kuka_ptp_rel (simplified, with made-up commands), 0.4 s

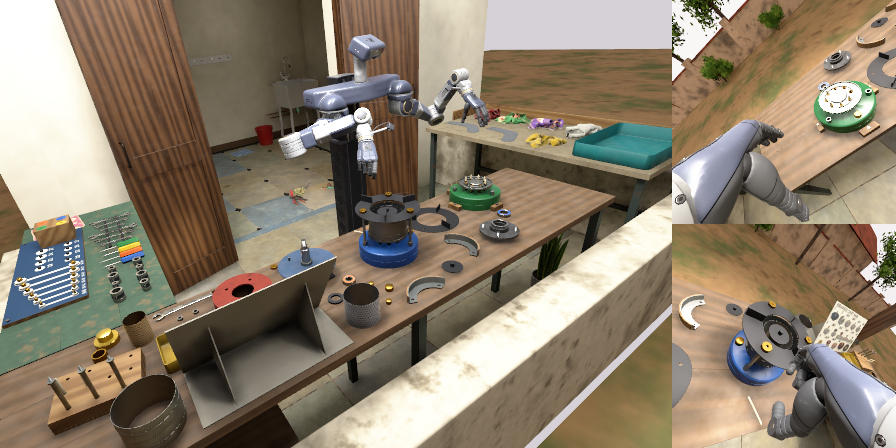R joints 68 87 -74 120 57 -101 79, 443 -309 240, 2 0 -100, 81 -59 2, 27, tips 17 17 107, 16 74 108, 6 44 75, -10 40 66, -21 39 59. L joints 90 72 -45 110 82 -101 3, 372 410 292, -1 0 -100, -100 9 0, 96, tips 15 12 123, 21 -106 124, 4 -106 125, -13 -107 122, -28 -104 102. Torso joints 566. Base. Camera 1493 -1213 782, -73 49 -47, 60 80 -9

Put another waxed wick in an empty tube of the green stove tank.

R: PTP_REL {A1 14.49, A2 2.80, A3 -6.78, A4 5.88, A5 0.94, A6 3.56, A7 7.58}
R: GRIP(16.5)
R: SET_thumb({thumb_x 0.0, thumb_y 2.3, thumb_z -0.2})
R: SET_index({index_x 0.4, index_y -3.1, index_z 0.1})
R: SET_ring({ring_x 0.0, ring_y 0.0, ring_z -1.0})
R: SET_little({little_x -0.1, little_y 0.0, little_z -1.0})
L: PTP_REL {A1 -0.17, A2 0.01, A3 -0.16, A4 -0.12, A5 -0.16, A6 0.09, A7 0.03}
